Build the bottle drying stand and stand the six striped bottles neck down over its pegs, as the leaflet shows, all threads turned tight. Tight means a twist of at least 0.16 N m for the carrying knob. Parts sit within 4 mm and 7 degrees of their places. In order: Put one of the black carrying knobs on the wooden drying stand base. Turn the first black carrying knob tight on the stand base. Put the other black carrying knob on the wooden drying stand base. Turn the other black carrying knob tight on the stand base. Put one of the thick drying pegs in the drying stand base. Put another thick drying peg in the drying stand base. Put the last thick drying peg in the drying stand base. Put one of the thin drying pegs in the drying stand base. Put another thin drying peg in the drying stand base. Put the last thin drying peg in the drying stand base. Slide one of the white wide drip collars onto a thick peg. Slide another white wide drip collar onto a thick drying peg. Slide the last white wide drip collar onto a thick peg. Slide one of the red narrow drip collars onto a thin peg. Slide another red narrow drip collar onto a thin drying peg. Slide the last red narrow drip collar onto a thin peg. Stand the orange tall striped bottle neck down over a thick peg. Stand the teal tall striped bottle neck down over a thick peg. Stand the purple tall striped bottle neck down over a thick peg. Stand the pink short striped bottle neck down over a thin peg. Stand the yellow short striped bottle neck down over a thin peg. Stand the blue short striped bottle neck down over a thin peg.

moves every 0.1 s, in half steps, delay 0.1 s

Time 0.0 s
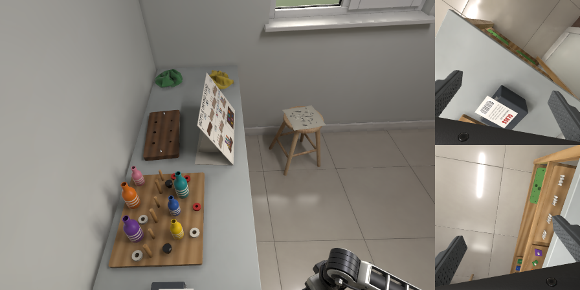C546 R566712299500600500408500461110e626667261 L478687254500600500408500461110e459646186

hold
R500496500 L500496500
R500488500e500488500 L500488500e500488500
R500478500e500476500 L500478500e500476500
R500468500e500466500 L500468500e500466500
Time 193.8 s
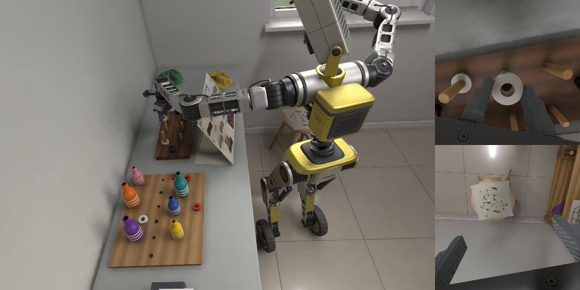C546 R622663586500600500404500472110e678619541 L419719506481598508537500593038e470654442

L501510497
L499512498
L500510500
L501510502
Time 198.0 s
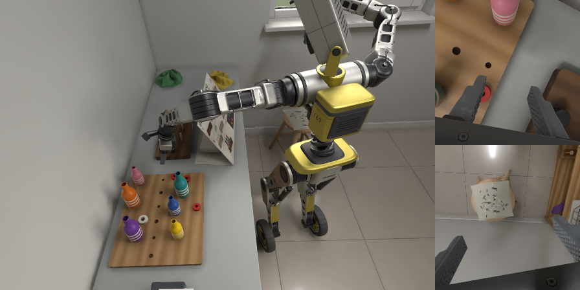C546 R622663586500600500404500472110e678619541 L427721431470595488472503596054e487622403

L480510391498472505500e512502484
L474510391498472505500
L470510393500472504500
L466512395500472504500
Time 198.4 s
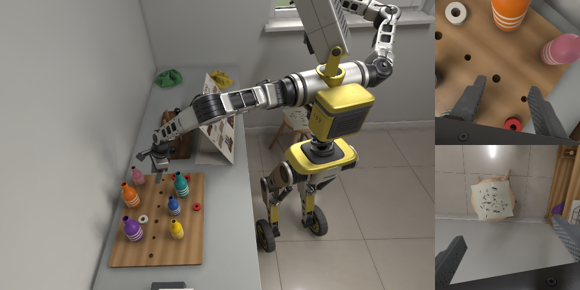C546 R622663586500600500404500472110e678619541 L422724407470593481452502588054e489624400

L465512395498472505500
L466512399498474505500e491540495
L469520406498476505500e491550495
L474530417498478505500
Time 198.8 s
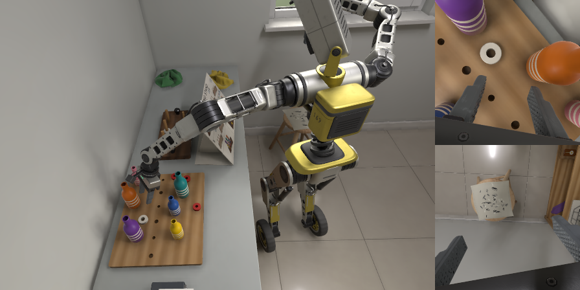C546 R622663586500600500404500472110e678619541 L416726387471592475437501577054e488630399

L484538448499486503500
L492540477498494501500
L498526495
L500510500
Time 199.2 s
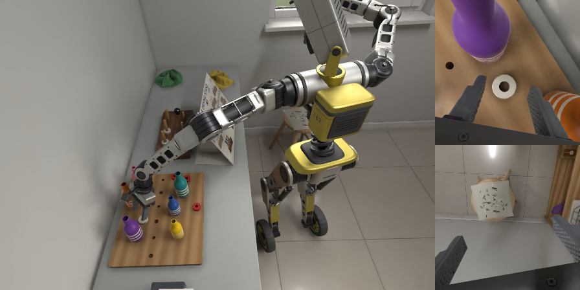C546 R622663586500600500404500472110e678619541 L412734375472592471429500570054e485641400

hold
hold
L501514502
L501528502
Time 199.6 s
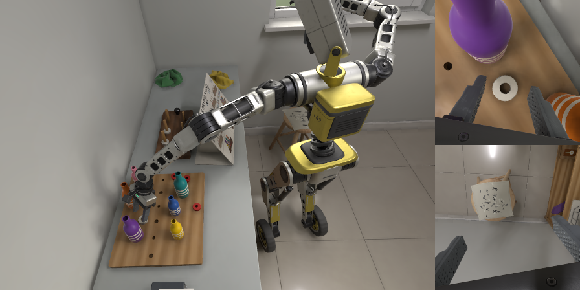C546 R622663586500600500404500472110e678619541 L412735375472591471428500570054e484641401

Re498500501 L501534502501500502500e497530503
L500536500e510542489
L500530500e514546483
L500520500e513538485
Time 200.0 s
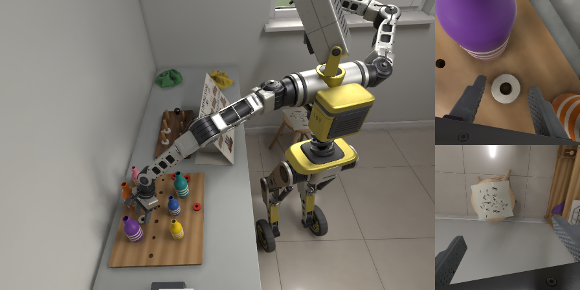C546 R622663586500600500404500472110e678619541 L412743375471591471428499570054e485650400

L502508499
hold
L500500500
L498500501500500500460
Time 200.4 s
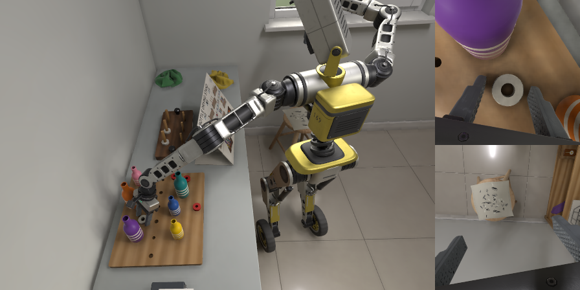C546 R622663586500600500404500472110e678619541 L412744375471591471428500570054e486652399

L498500501500500500460
L500500500500500500460
L500500500500500500490
L501496502500500500490
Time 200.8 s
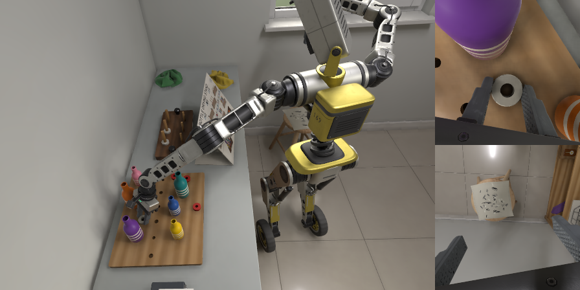C546 R622663586500600500404500472110e678619541 L412745375471591471428500570037e486653399

L502478504500500500490
L503458512500502500500
L511450539500510500500
L517452569500518500500
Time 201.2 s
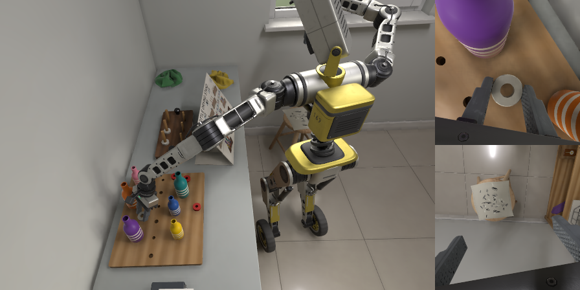C546 R622663586500600500404500472110e678619541 L413737379470591472431500572037e487644397

L523462591500522500500e513444490
L526470598502524499500
L527476602502526499500
L528478603499526498500
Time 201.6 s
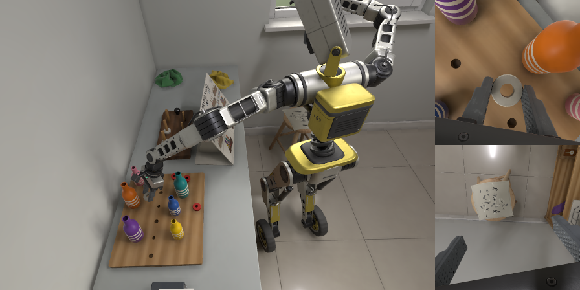C546 R622663586500600500404500472110e678619541 L418730400466591478445499583037e490633396

L525480605500526500500e500484504
L522480604500526500500e501492502
L522478604502526499500e496494506
L520478605502526499500e491496510
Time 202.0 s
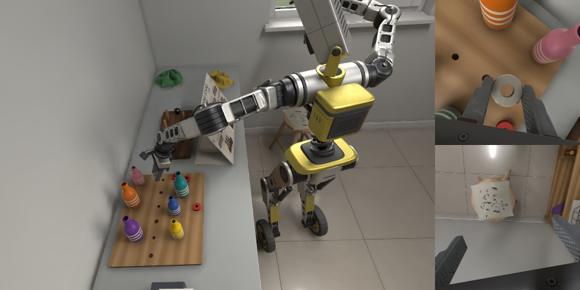C546 R622663586500600500404500472110e678619541 L424725423462591485462500593037e490630397

L516478606500526500500e485506515
L512480606500526500500
L510480607500528500500
L508478606500528500500
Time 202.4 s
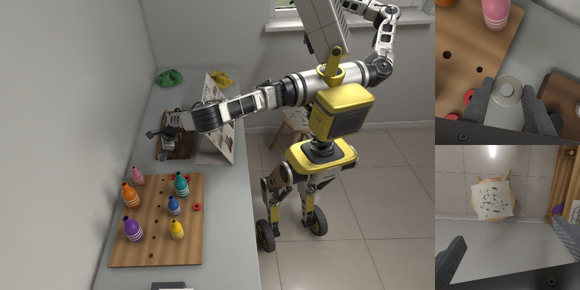C546 R622663586500600500404500472110e678619541 L426721443460591492479500598037e487631400

L504476608500526500500
L502478608500526500500
L498478608500526500500
L493478608500526500500
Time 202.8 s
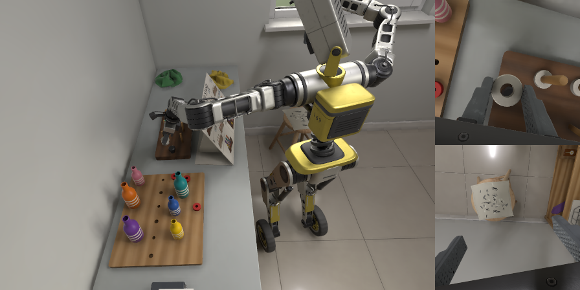C546 R622663586500600500404500472110e678619541 L427716466459591500499500600037e481634408

L491478607502526499500
L486478607502526499500
L483476606500526500500
L483478604500526500500
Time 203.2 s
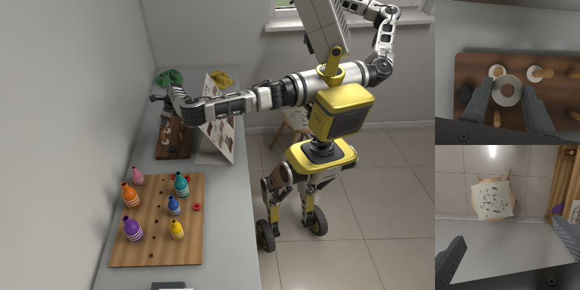C546 R622663586500600500404500472110e678619541 L424711490461592508519500598037e474641419

L481478605501526502500
L481480605501526502500
L482488602501524502500
L483500595501522502500e496522585
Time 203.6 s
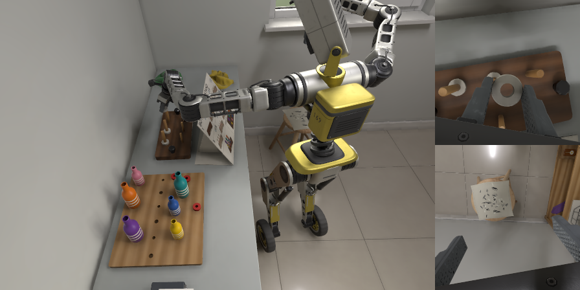C546 R622663586500600500404500472110e678619541 L420706515463592516540500592037e469650441

L489526573501518502500e501518567
L493548549501512502500e504520549
L496558521500506500500e503516527
L498550505
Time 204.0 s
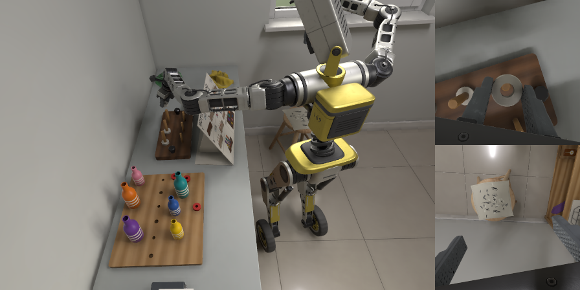C546 R622663586500600500404500472110e678619541 L418715527465592519549500587037e470654453

L499526498
L499510498
hold
hold
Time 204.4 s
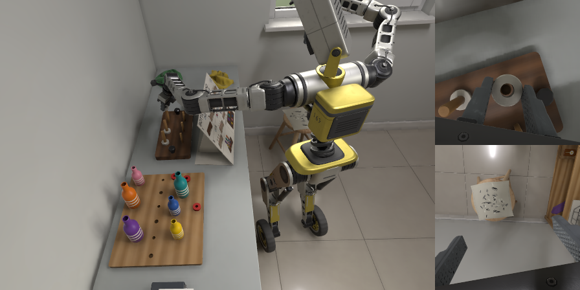C546 R622663586500600500404500472110e678619541 L418718527465591520549500587037e470655453

L502504499
L501510497
L501512497
L500512500
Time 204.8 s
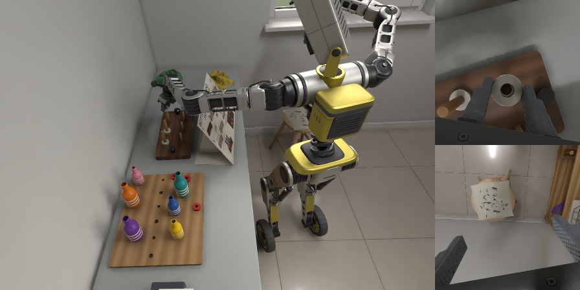C546 R622663586500600500404500472110e678619541 L418720527465591520549500587037e470656453

L501512502
L500510500
L500506500
hold
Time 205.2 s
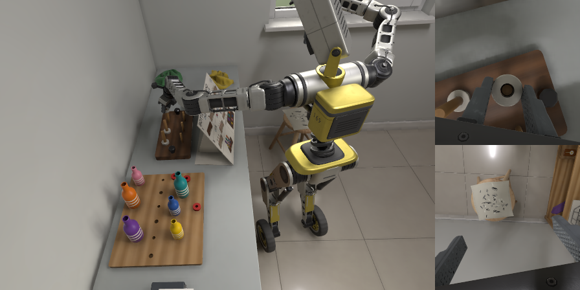C546 R622663586500600500404500472110e678619541 L418722527465591520549500587037e470656454

hold
hold
L499516498
L499534498
L500546500
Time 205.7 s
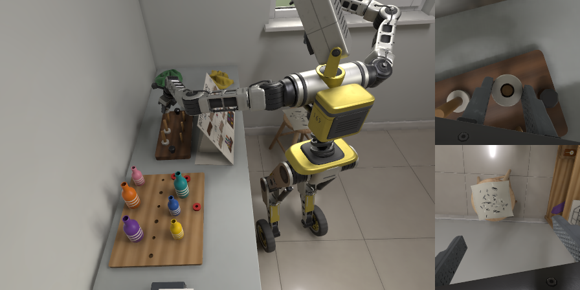C546 R623663586500600500404500472110e678619541 L418725527465592519549500587037e471658454

L500550500501500502500
L500552500
L500550500
L500544500
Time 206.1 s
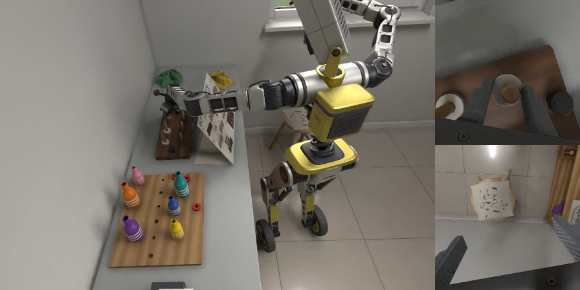C546 R622663586500600500404500472110e678619541 L418734527464591520549500587037e471661456

L500536500500500500517
L500520500
hold
hold
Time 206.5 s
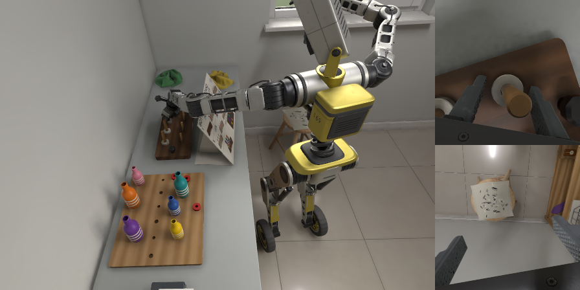C546 R622663586500600500404500472110e678619541 L418742527464591520549500587054e473664459

L502500499
hold
hold
hold
L500476500
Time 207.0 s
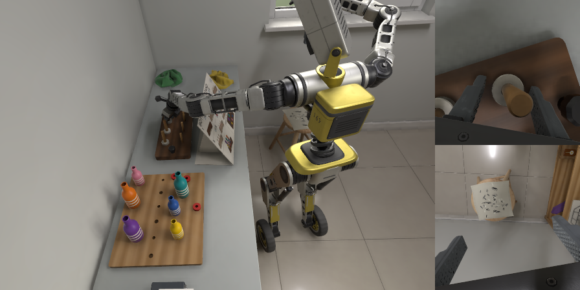C546 R622663586500600500404500472110e678619541 L418742527464591520549500587054e473664459

L500450500
L498428501
L500418500
L500412496
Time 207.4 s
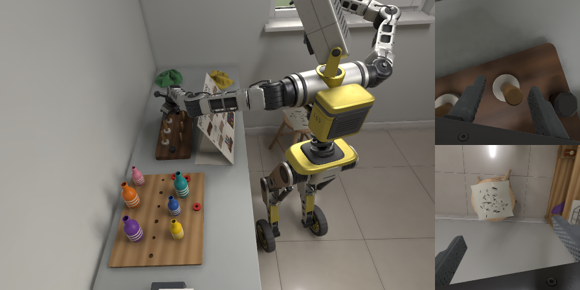C546 R622663586500600500404500472110e678619541 L418732527464591520549500587054e471660456

L503418483499498498500
L510444449499494492500
L516470418497490488496
L518492398494488487500
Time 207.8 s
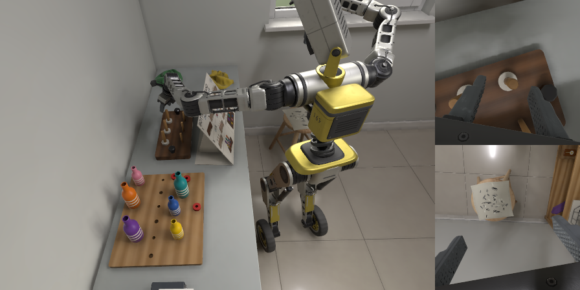C546 R623663586500600500404500472110e678619541 L419716522466592519547499588054e470653447

L523504394496488486500
L524510391496488486500
L523510389496488486500
L521510390496488486500
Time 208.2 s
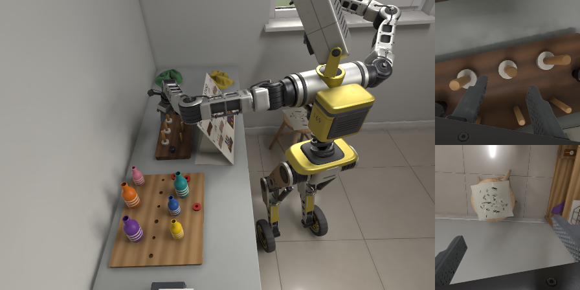C546 R622663586500600500404500472110e678619541 L424715496474596513538498593050e472644425

L522510392494488485500
L524510391494488485500
L524508391496488486500e531470441
L521508390496488486500
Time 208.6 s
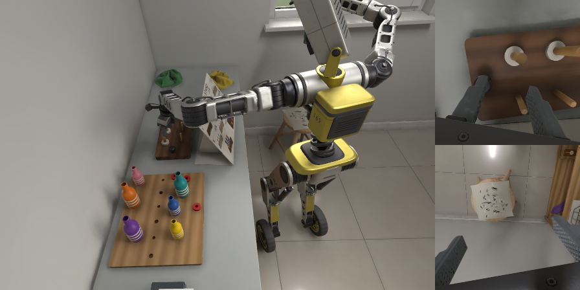C546 R622663586500600500404500472110e678619541 L430717472483598507529498596050e478636411

L522508392496488486500
L522510392494488487500
L524510395494488487500
L522518401494488487500e527488468
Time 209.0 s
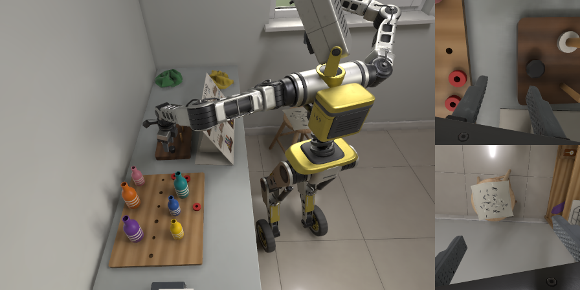C546 R622663586500600500404500472110e678619541 L435719448492600503520498598050e486630401

L519530409495488489500e520498476
L514548433498492490500e507506490
L509560457498496495500e493518503
L504560481
